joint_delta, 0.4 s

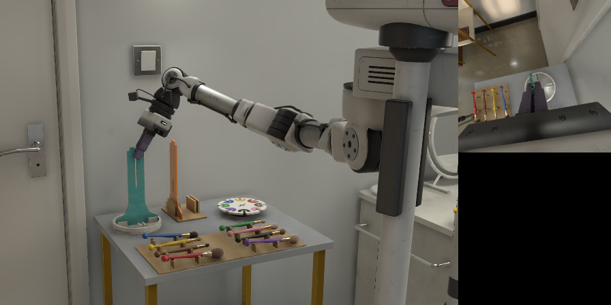R joints 31 80 -58 52 -93 89 -53, 948 -6 1006, 18 49 -86, 94 -35 0, 4. Torso joints 668. Camera -276 965 1377, 66 -72 -23, -74 -68 1

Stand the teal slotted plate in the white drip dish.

R501499500502500499501514
